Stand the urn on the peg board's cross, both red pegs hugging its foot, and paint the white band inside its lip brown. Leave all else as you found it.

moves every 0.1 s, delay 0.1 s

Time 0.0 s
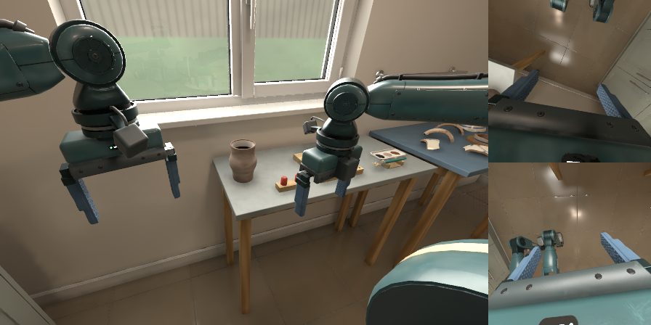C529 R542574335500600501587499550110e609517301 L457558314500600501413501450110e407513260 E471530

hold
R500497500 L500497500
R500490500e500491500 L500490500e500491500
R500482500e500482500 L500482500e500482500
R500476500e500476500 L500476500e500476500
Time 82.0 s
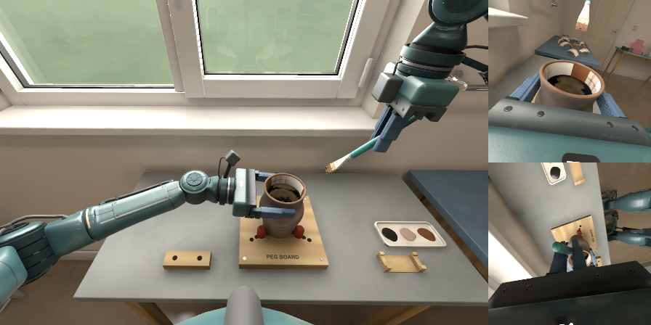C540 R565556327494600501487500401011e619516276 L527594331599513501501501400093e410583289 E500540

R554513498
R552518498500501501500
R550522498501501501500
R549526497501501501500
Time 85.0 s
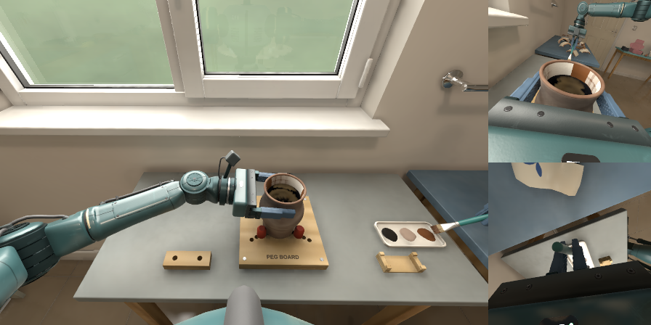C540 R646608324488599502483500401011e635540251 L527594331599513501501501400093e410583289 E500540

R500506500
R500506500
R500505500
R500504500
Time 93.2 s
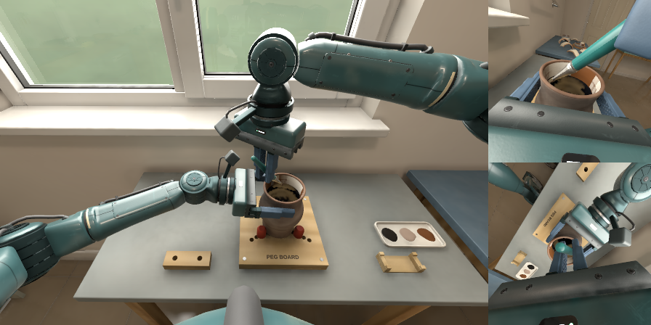C540 R512572323501600500414501551011e583527306 L527594331599513501501501400093e410583289 E500540

R517500484500451501500
R519499487500450501500e523505491
R522499490500450501500
R522499492500451501500
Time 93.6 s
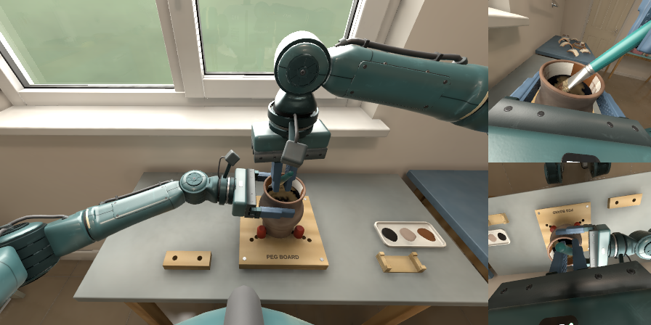C540 R520572317501600500402501483011e591530304 L527594331599513501501501400093e410583289 E500540

R522500494499453501500
R522500496500464501500
R519500498499478501500
R512500499500490501500
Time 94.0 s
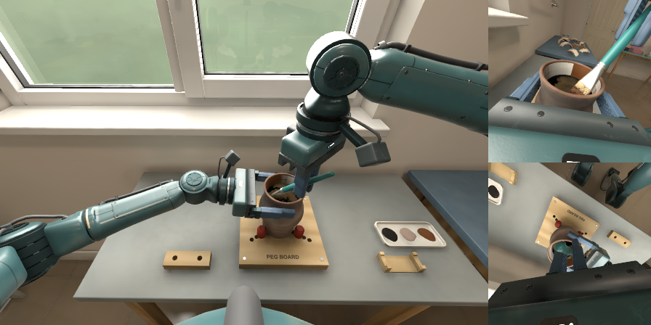C540 R529572315500600501427500431011e600533299 L527594331599513501501501400093e410583289 E500540

R504500500500497500500
hold
R500500500
R500500503
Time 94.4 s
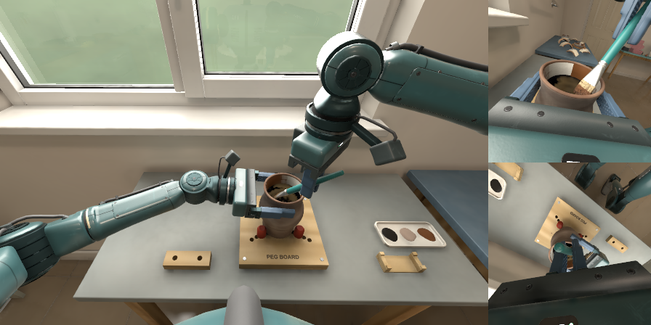C540 R531572315500600500431500428011e603534298 L527594331599513501501501400093e410583289 E500540

R500498521e495496503
R499498537
R502498530500504500500
R507500512501509500500
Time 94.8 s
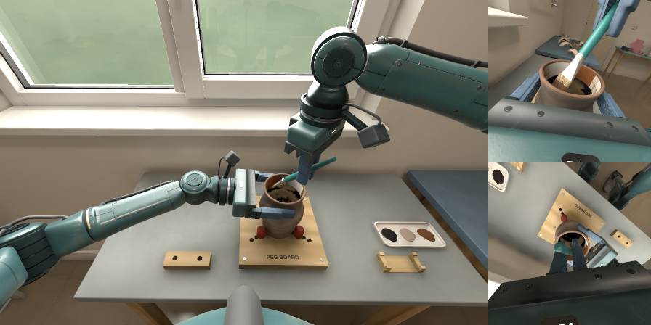C540 R531572323500600500431500428011e600533299 L527594331599513501501501400093e410583289 E500540

R509499500502515500500
R507500495501522500500
R503500490500530500500
R499500486500536499500e503494497
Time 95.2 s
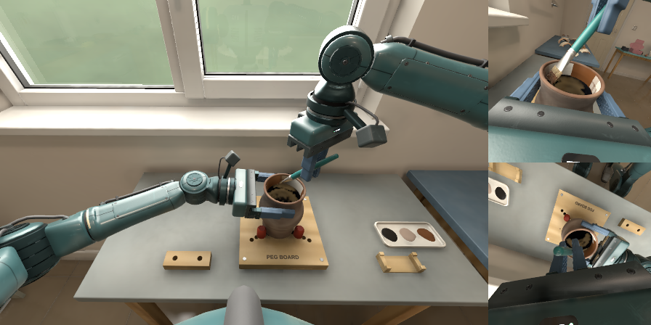C540 R534571325499600500417500444011e602534298 L527594331599513501501501400093e410583289 E500540

R493500484500542499500e498492500
R487500484500547499500e494492503
R481500486500549499500e488492507
R479500489500549499500e483491509
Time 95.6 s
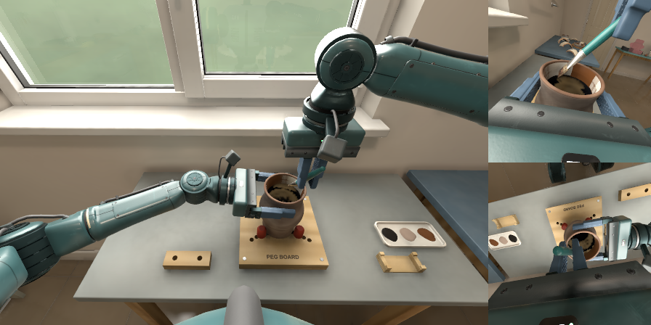C540 R530571318499600501400499507011e602531298 L527594331599513501501501400093e410583289 E500540

R476500494500550499500e481489510
R475500500500550500500e479490510
R476500505499550500500e477491510
R478501509499550500500e477492509
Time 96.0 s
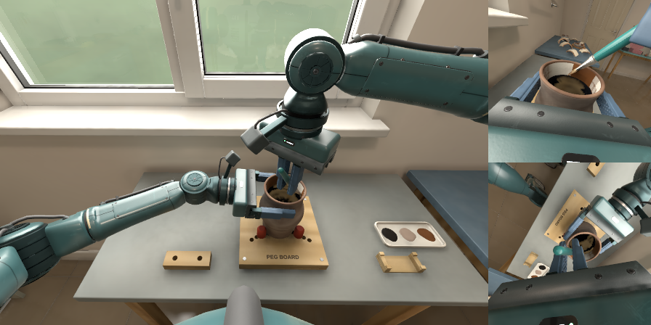C540 R520571316500600501429499571011e594527302 L527594331599512501501501400093e410583289 E500540

R480501513500550500500e480491507
R482500516500549500500
R486500519499549500500
R489500522499549500500
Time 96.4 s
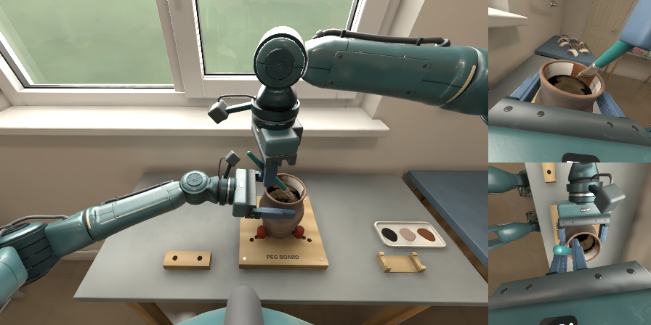C540 R512571322500600501493499600011e586524305 L527594331599513501501501400093e410583289 E500540

R493501523499550500500e486494503
R496500524500551501500e489494502
R502500525500549501500e495495500
R506500524499549501500e497497500
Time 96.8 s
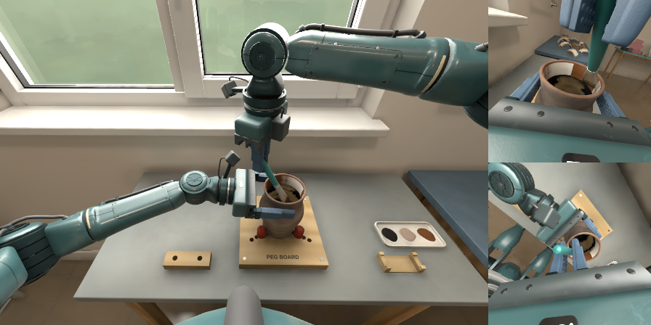C540 R509571332500600501560499580011e580522306 L527594331599513501501501400093e410583289 E500540

R510500522500549501500e500497499
R513500520500549500500e503497498
R517500518500550501500e507497497
R521500515500550501500e511497496
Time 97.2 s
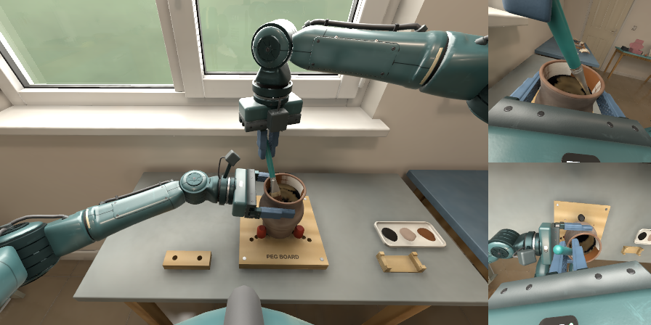C540 R514571342501600501598499521011e580520306 L527594331599513501501501400093e410583289 E500540

R523500510500549501500e515497494
R525500506500549501500e517496493
R525500501500549500500e519496491
R525499497501549500500e521495489
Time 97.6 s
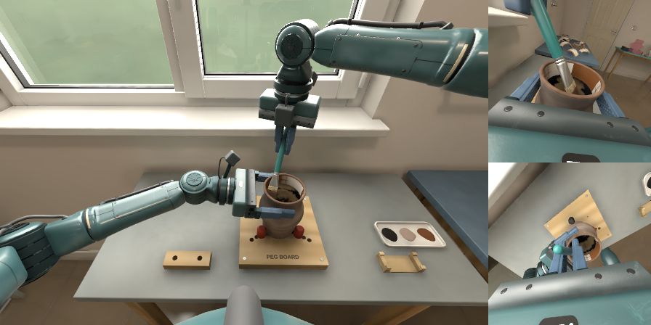C540 R525572345500600500588500452011e585519303 L527594331599513501501500400093e410583289 E500540

R523499492501549500500e521494488
R522500489500550501500e521494487
R520500486500549501500e521494486
R520500485501547500500e521493484
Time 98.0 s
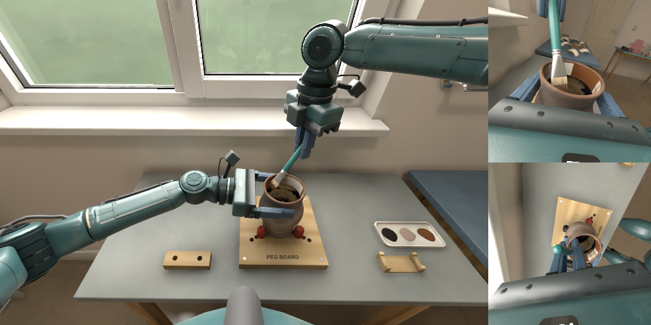C540 R533572342500600500543500410011e594516298 L527594331599513501501500400093e410583289 E500540

R517499484501536500500
R514499486501523500500
R508500492500510500500
R503500497
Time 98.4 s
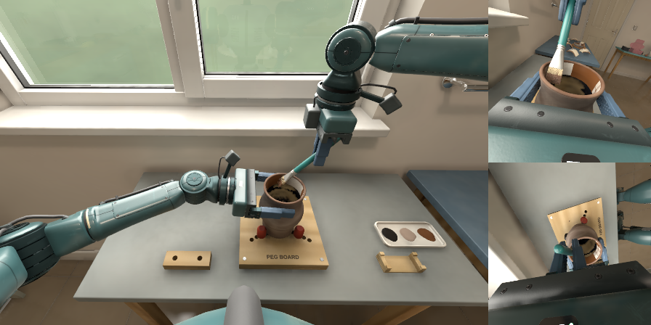C540 R541571335500600501491501400011e602514292 L527594331599513501501501400093e410583289 E500540

hold
hold
R484499487
R470498477
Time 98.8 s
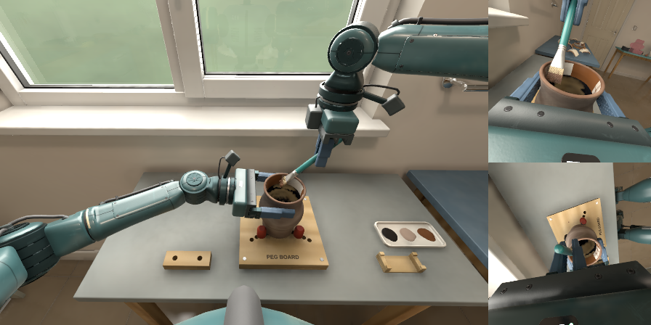C540 R541571335500600501490501401011e603514292 L527594331599513501501501400093e410583289 E500540

R477498478500496500500
R494499487500491500500
R506500494499485501500
R509500498499478501500
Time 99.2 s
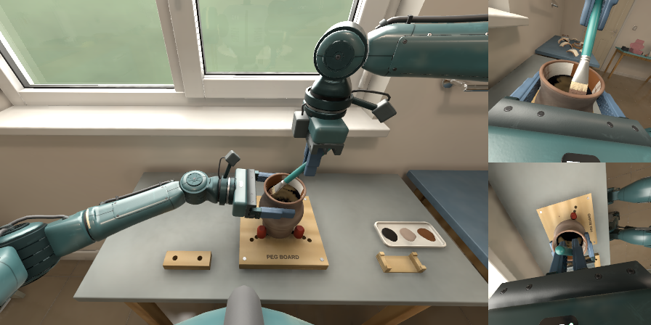C540 R534571327500600501499501400011e600513293 L527594331599513501501501400093e410583289 E500540

R510500504499471500500e506505498
R510500511500464500500e503505500
R507501516500458500500e499507504
R504501521500454500500e495508507
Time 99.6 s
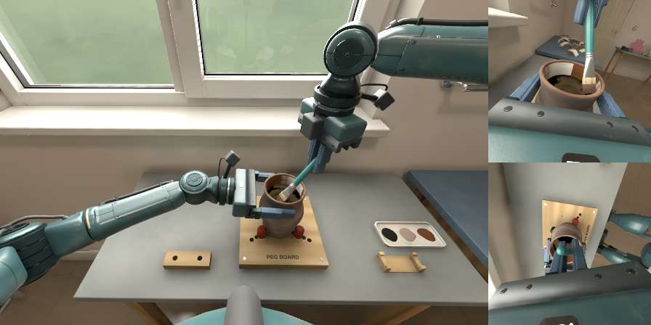C540 R538571330500600500542501409011e603515292 L527594331599513501501501400093e410583289 E500540

R498500524500452500500
R493500524500452500500
R487500522500452499500
R482500520501452499500e477504515
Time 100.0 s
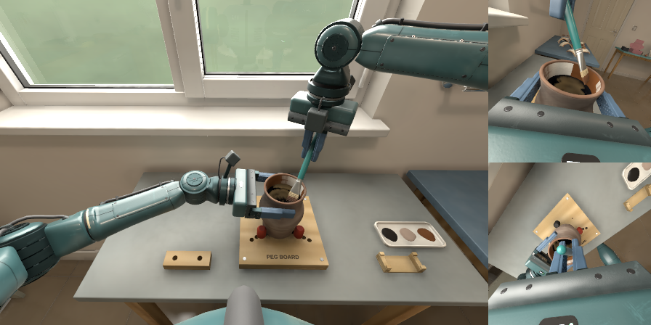C540 R536571340499600500590501456011e599519296 L527594331599513501501501400093e410583289 E500540

R479501515501451500500e477501513
R477500511500451500500
R476500506500452500500
R475500502500452500500
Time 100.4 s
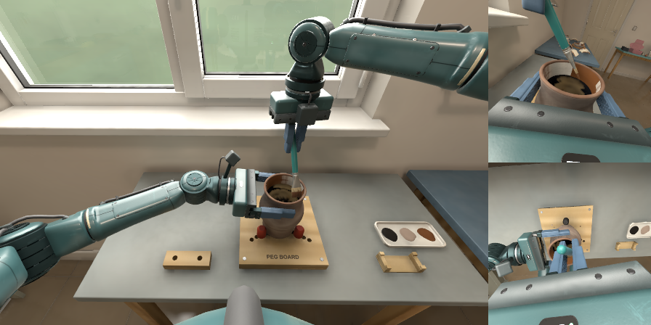C540 R527571345500600500597500525011e590520302 L527594331599513501501500400093e410583289 E500540

R475500498501452500500
R476500494501451500500e484501506
R478500490500452500500e487499504
R481500487500452500500e490501503
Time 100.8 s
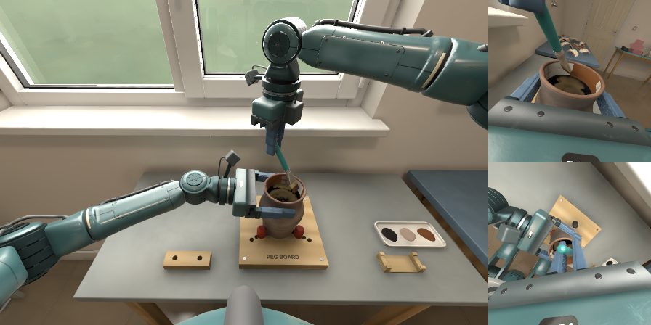C540 R516571344500600500558500581011e582522306 L527594331599513501501500400093e410583289 E500540

R482500483500451500500e492503503
R482500482501453500500e492503503
R484500483501465500500e494501502
R488500485501478500500e496500501
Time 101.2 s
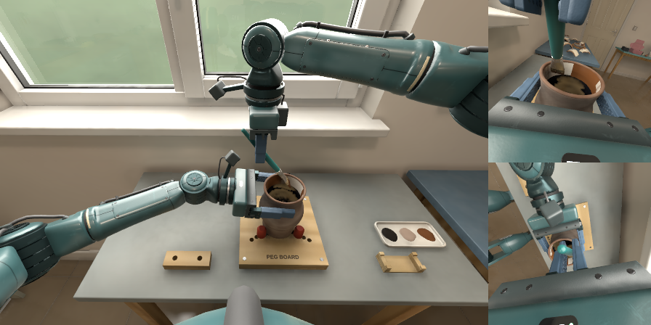C540 R509571337500600500495500600011e578523307 L527594331599513501501501400093e410583289 E500540

R493500490500490500500
R497500496500497501500
hold
hold
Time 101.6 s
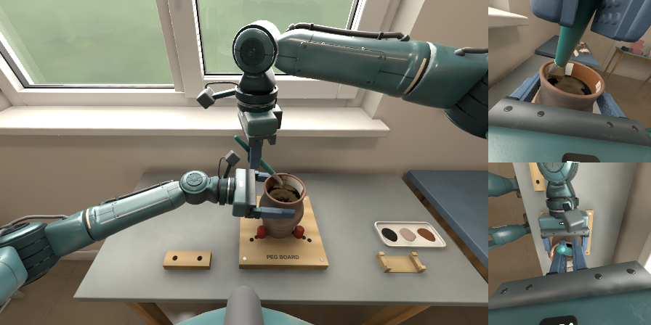C540 R506571333500600500482500598011e576523307 L527594331599513501501501400093e410583289 E500540

R506499490
R511499480
R513498475
R511499477500502499500
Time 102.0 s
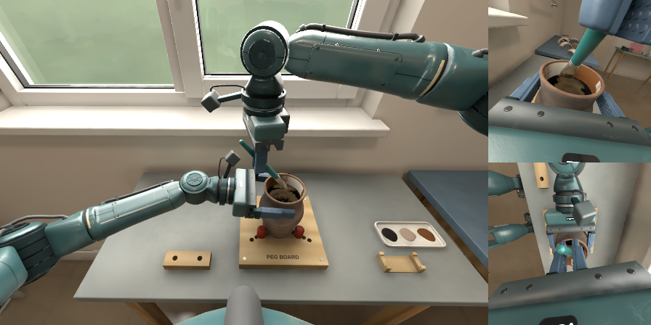C540 R509571328499600501482499598011e580524306 L527594331599513501501501400093e410583289 E500540

R505499487499510499500
R499500498499519500500e498494499
R495500506499525500500
R493500509500528500500
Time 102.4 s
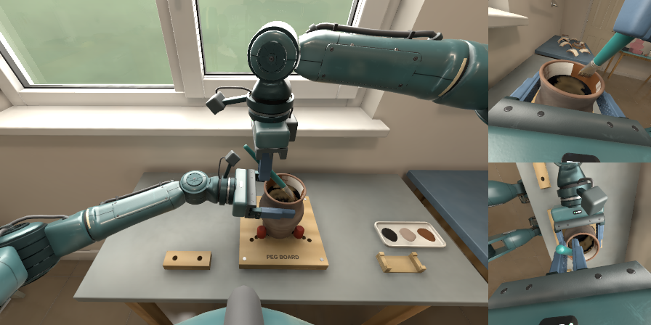C540 R511570324500600501500499600011e583522305 L527594331599513501501501400093e410583289 E500540

R494500513500532500500
R495501517499537500500
R499501521499541500500
R503501523499544500500e494495500
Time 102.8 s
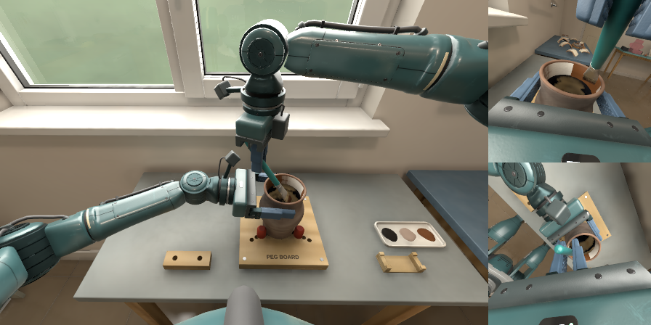C540 R508570331500600501547499588011e580521306 L527594331599513501500501400093e410583289 E500540

R507500523500546501500e498494499
R510500522500546501500e500496499
R512500519500543501500
R513500518500539500500
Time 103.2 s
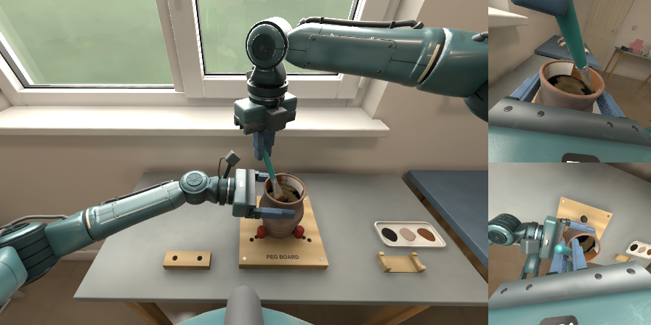C540 R512570340500600501591499542011e578519306 L527594331599513501501501400093e410583289 E500540

R513500517500532501500
R513500516500523501500
R509500510500513500500
R504500504
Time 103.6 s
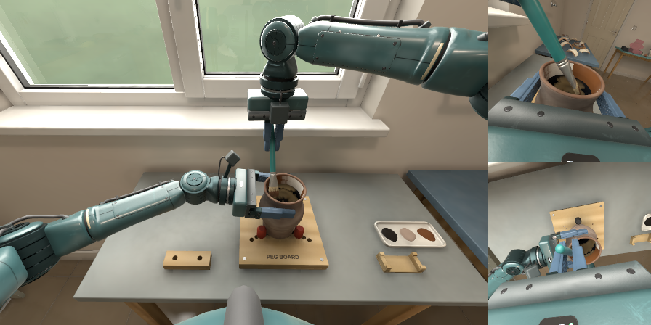C540 R517570347500600500600500502011e580519305 L527594331599513501501500400093e410583289 E500540

hold
R500500500
R499500499500498500500
R494500497500488500500
R488500493500476500500e494498501
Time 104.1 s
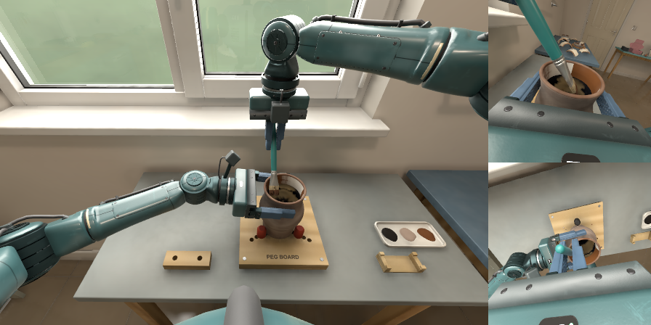C540 R518570347500600500600500501011e580519305 L527594331599513501501500400093e410583289 E500540

R483500485500462500500
R481499478500452500500
R484500473499447500500
R489500471499446500500e502502500
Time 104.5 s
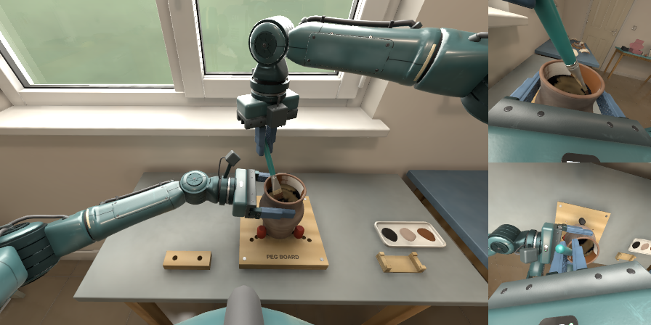C540 R511570341500600501587500550011e578520306 L527594331599513501501500400093e410583289 E500540

R495500471500448500500e508501498
R500500475500455500500e509502498
R502501483499469500500e507503499
R502500490499481500500
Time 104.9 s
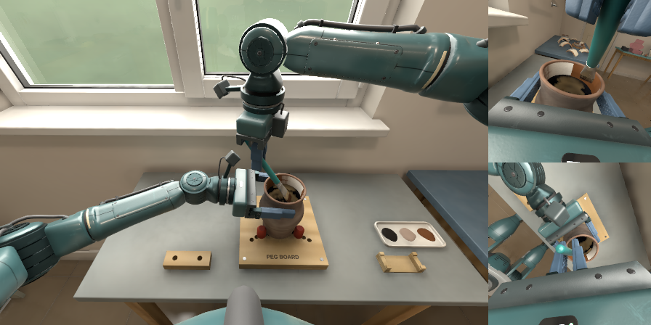C540 R509570330500600501531499595011e580521306 L527594331599513501501501400093e410583289 E500540

R501500495500491500500
R501500498500497500500
R500500500
hold
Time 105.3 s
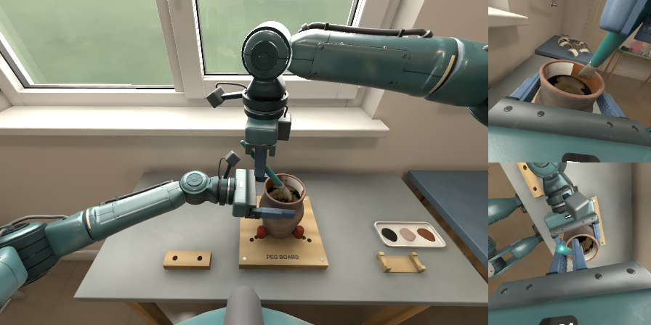C540 R509571327500600501513499599011e581521306 L527594331599513501501500400093e410583289 E500540

R500500501500501500500
R499500501500508500500
R498499503500516500500
R497499507500521500500
